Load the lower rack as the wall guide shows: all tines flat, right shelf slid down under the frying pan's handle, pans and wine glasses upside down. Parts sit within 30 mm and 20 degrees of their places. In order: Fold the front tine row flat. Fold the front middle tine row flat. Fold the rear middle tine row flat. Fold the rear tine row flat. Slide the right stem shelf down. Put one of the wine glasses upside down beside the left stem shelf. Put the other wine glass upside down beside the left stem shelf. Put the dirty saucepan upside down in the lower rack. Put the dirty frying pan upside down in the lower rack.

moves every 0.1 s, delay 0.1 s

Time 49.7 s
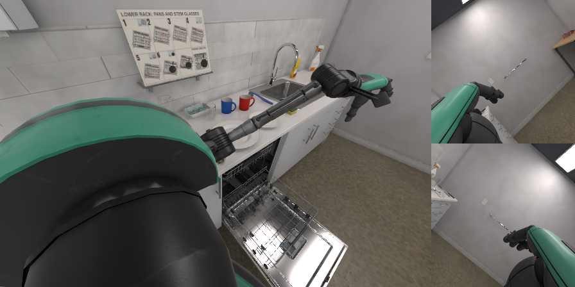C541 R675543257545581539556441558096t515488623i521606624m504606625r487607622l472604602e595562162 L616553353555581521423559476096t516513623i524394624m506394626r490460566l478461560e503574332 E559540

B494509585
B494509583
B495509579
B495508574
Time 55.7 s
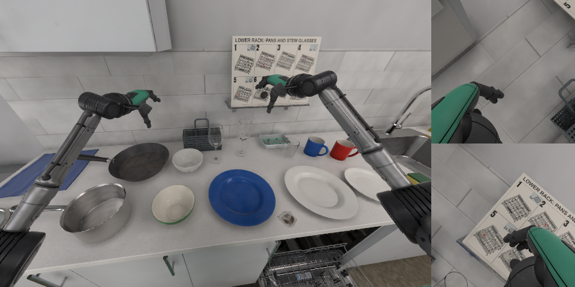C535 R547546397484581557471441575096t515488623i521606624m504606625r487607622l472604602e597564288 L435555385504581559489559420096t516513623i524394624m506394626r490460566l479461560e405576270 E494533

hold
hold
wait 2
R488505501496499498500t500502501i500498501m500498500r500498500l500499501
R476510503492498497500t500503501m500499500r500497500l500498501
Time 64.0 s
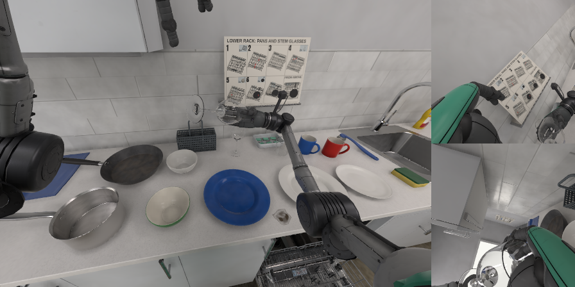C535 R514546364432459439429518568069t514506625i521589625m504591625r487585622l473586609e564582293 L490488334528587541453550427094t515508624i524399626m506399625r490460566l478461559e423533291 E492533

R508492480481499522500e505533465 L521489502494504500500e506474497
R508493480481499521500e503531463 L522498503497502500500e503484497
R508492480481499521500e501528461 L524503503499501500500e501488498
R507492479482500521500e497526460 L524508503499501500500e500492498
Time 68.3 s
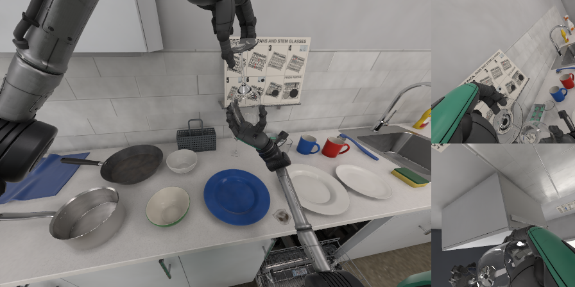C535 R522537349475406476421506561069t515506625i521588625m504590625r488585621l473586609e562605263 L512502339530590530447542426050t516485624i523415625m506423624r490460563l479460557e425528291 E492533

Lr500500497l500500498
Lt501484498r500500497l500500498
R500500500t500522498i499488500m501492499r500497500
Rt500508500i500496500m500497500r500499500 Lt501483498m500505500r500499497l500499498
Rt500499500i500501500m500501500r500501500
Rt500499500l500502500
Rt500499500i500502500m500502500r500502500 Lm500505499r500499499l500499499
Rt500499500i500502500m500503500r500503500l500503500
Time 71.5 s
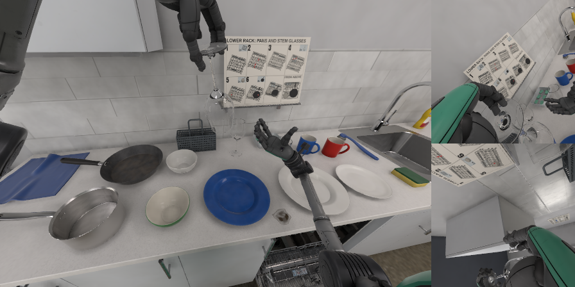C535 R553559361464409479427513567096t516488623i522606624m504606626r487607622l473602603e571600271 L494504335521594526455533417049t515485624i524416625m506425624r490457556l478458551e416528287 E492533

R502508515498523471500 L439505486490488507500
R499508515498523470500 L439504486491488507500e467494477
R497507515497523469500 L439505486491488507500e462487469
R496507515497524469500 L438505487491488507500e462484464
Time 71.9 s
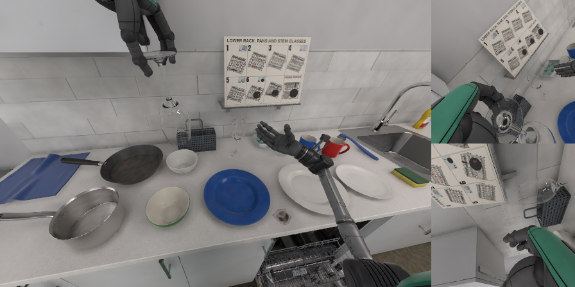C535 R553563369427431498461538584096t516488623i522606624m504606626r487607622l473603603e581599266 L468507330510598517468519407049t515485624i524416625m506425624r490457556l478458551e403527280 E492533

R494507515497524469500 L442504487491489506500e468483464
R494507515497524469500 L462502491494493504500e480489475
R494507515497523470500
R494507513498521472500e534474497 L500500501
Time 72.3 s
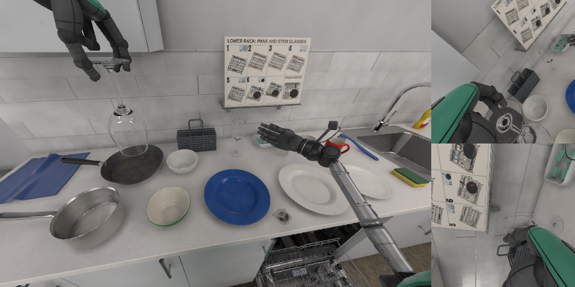C535 R551567377409469528510548587096t516488623i522606624m504606626r487607622l472603603e595594260 L449509325502600508479508403049t515485624i524416625m506425624r490457556l478458551e391521267 E492533

R494505512499519475500e517483503
R493505511499518476500e496499508
R491506512498519475500
R490507514498521473500
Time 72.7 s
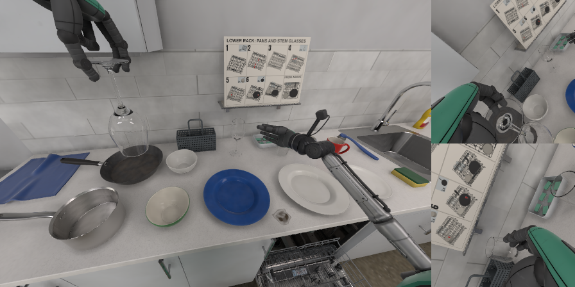C535 R548572382414502552549538579096t516488623i522606624m504606626r487607622l472603603e602588260 L449509325501600508479508403049t515485624i524417625m506425624r490457556l478458551e390521266 E492533

R490507516498523471500
R491509516497524470500
R491514515498521473500
R492521512498517479500e473504517
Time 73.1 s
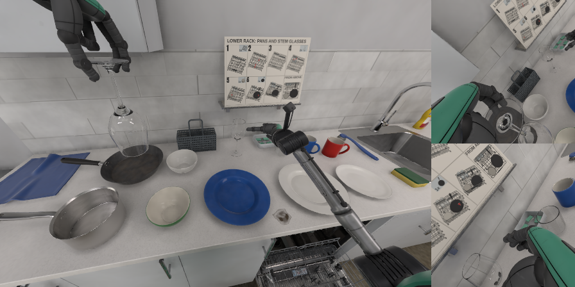C535 R546576390442533574581513557096t516488623i522606624m504606626r487607622l472603603e589594269 L449509325501600508479508403049t515485624i524417625m506425624r490457556l478458551e390521267 E492533

R494533507499511487500e483506504
R497537503e491507494
R500527500
R501510499
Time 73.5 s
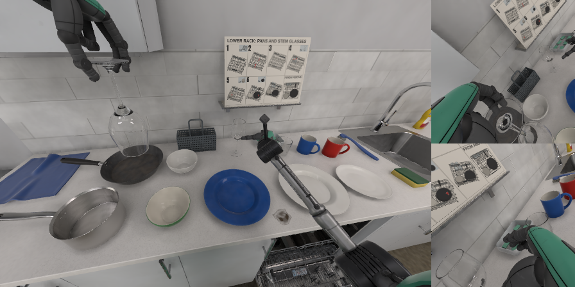C535 R545589393458542580589500546096t516488623i522606624m504606626r487607622l472603603e581596272 L449509325501600508479508403049t515485624i524417625m506425624r490457556l478458551e390521267 E492533

hold
hold
R490505515499500499500
R481511530
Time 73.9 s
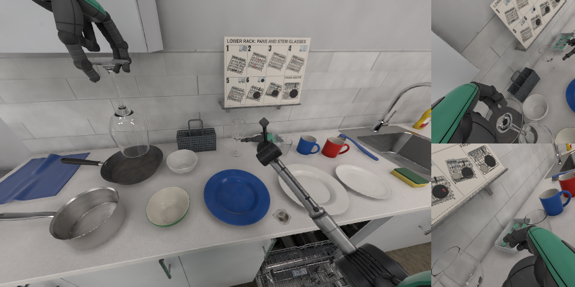C535 R545590393458542580589500546096t516488623i522606624m504606626r487607622l472603603e581597271 L449509325501600508479508403049t515485624i524417625m506425624r490457556l478458551e390521267 E492533

R478512536
R480509532
R483506529e478488523
R485504527500501500500e480486522
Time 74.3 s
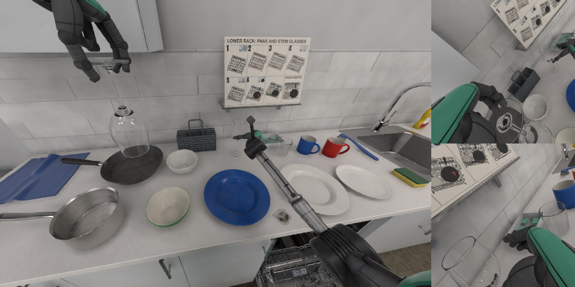C535 R536594406458543580588500547096t516488623i522606624m504606626r487607622l472603603e570594280 L449509325501600508479508403049t515485624i524417625m506425624r490457556l478458551e390521266 E492533

R487502526
R487502524
R491501516
hold
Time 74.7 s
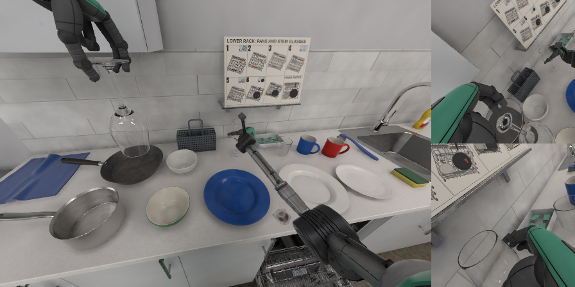C535 R531596417459543580589500546096t516488623i522606624m504606626r487607622l472603603e562588288 L449509325501600508479508403049t515485624i524417625m506425624r490457556l478458551e390521267 E492533

hold
hold
Lt503483498
R500500500
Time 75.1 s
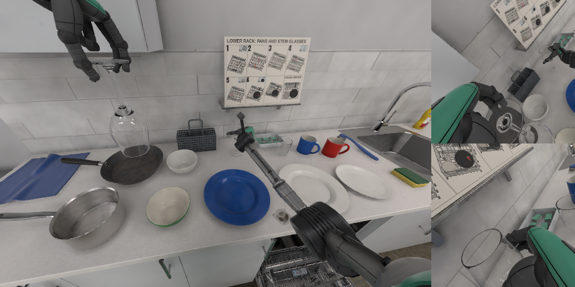C535 R531596417459543580589500546096t516488623i522606624m504606626r487607622l472603603e560587290 L449509325501600508479508403049t515485624i524417625m506425624r490457556l478458551e390521267 E492533

Rt499509502i499495501m500495500r500494500l500495503
Rt499515502i499490501m500489500r500489500l500491505
Ri500486501m500489500r500488500l500490505
Rt500497500i500488500m500489500r500488500l500490504
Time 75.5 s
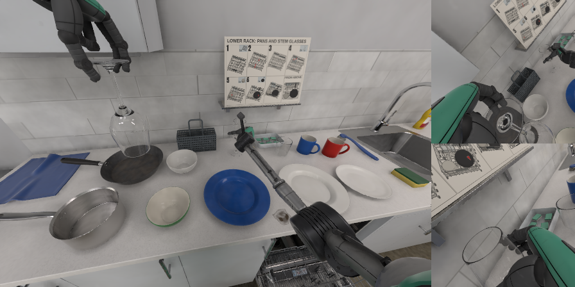C535 R531596417459543580589500546085t515497624i521597626m504598626r487598622l472596606e561587290 L449509325501600508479508403049t517485624i524416625m506425624r490457556l478458551e390521266 E492533

Rt500494501i501500500m500501500r500496500l500495502
Rt501507503i500499501m500501500l500501499
Rt501521503i500492501m500496500r500501500l500503499 Lt500483498
Rt501528501i499485500m500491499r500498500l500502499
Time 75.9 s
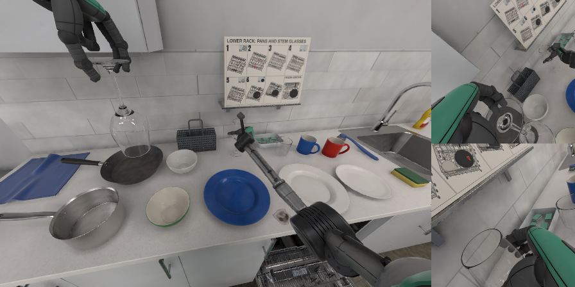C535 R531596417459543580589500546082t515498626i521594626m504596626r487592622l473590609e560587290 L449509325501600508479508403049t517485624i524416625m506425624r490457556l478458551e390521267 E492533

Ri499487500m500493500
Ri499487500m500494500r500498500l500499500
R501497495t500519499i500485500m501493500r500498500
R502493485
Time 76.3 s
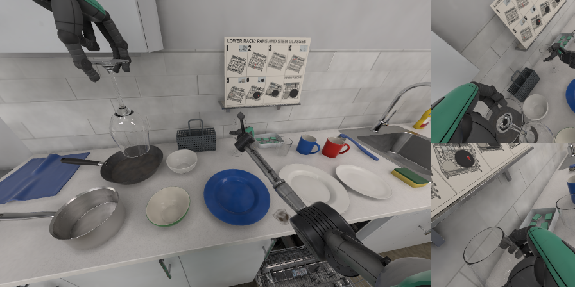C535 R531596417459543580589500546071t515506626i521591626m504593625r487589622l473591608e560587290 L449509325501600508479508403049t516485624i524416625m506425624r490457556l478458551e390521267 E492533

R504492474t501519499m501492499r500498500l500499501
R505494466
R505499467t502520499i499485500r500498500l500498501e519516478
R503505476
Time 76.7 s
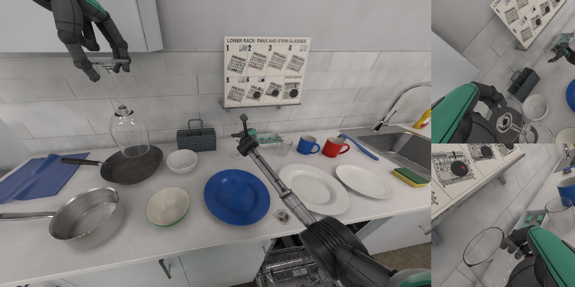C535 R532594406459543580589500546071t514505626i522590626m504592625r488587622l472590609e565592283 L449509325501600508479508403049t516485624i524416625m506425624r490457556l478458551e390521266 E492533

R501507486
R500504495
Rt503521499m500493500
hold
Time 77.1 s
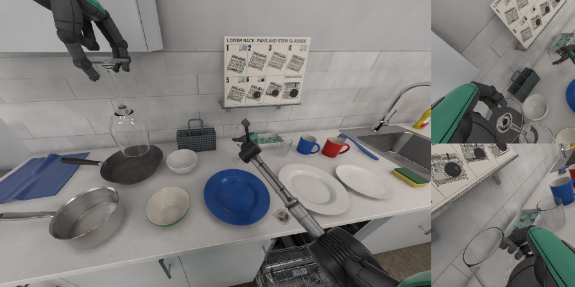C535 R533596401459543580589500546070t514505626i521590626m504592625r487587622l472588610e569596278 L449509325501600508479508403049t516485624i524416625m506425624r490457556l478458551e390521266 E492533

R500499499
hold
hold
R501499499
hold
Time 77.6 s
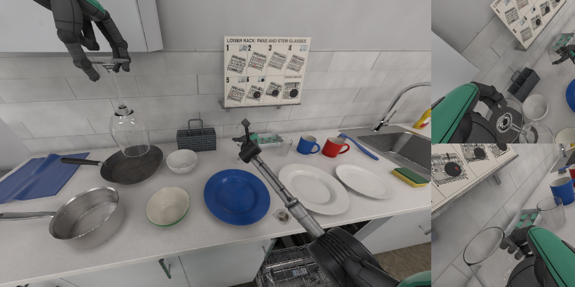C535 R533596401459543580589500546070t515505625i521590626m504592625r487587622l472588610e569596278 L449509325501600508479508403049t516485624i524416625m506425624r490457556l478458551e390521267 E492533

L500499499
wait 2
Rt501510500i500493500m500496500
Rt501500500i500499500m500499500
Rt500499500i500501500m500501500r500501500l500501500
Rt500499500i500502500m500502500r500502500l500502499
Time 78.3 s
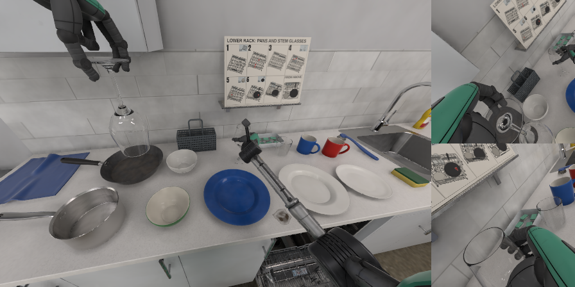C535 R533596401459543580589500546074t515503625i521591626m504592625r488587622l472588609e569596278 L449509325501600508479508403049t516485624i524416625m506425624r490457556l478458551e390521266 E492533

Rt500499500i500502500m500503500r500504500l500503499
Rt500498501i500503500m500503500r500504500l500504499
Rt500490499i500507501m500509500r500513500l500509496
Rt500490499r500513500l500508496
Rt500492498i500506499m500506500r500510500l499510496
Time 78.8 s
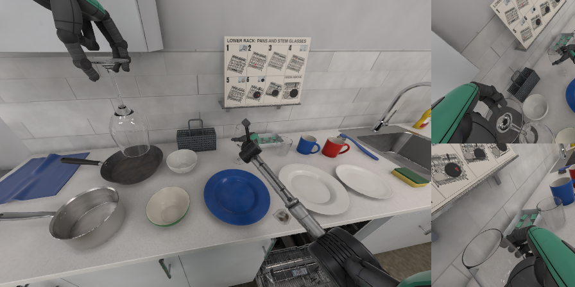C535 R533595401459543580589500546083t515498626i521596626m504597625r487594622l473592608e569596278 L449508325501600508479508403049t516485624i524416625m506425624r490457556l478458551e390521267 E492533

Rt500497499i500504499
R504497491t500499500
R512492476t500499500
R519488465
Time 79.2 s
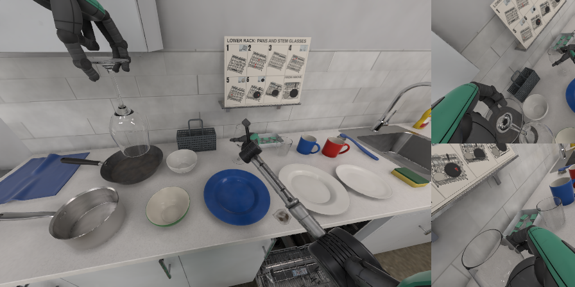C535 R533595400459543580589500546096t515491624i522602626m504603625r487604622l472602604e570596277 L449509325501600508479508403049t516485624i524416625m506425624r490457556l478458551e390521266 E492533

R521487460e530506472
R521484465499496496500
R520480474496491490500
R518476485492485482500
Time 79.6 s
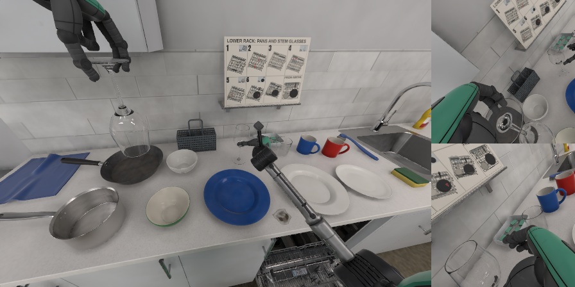C535 R541590386458544580588499547096t515490624i522603625m504603625r487604622l472602604e581598268 L449509325501600508479508403049t516485624i524416625m506425624r490457556l478458551e390521267 E492533

R515474493490481477500
R511473500488477474500
R507475504487476474500
R502477508487475475500
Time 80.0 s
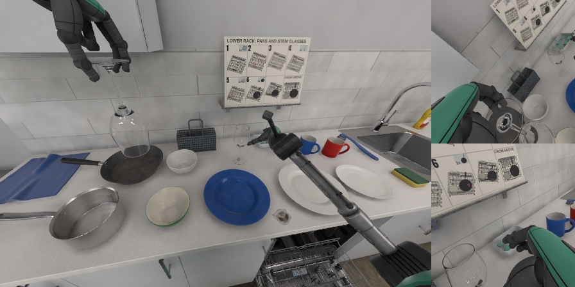C535 R547582381457566562571483568096t515490624i522603625m504603625r487604622l472602604e596587270 L449509325501600508479508403049t516485624i524416625m506425624r490457556l478458551e390521267 E492533

R496479512488474476500
R490481517488473477500
R486484521488473478500
R480487525488472479500
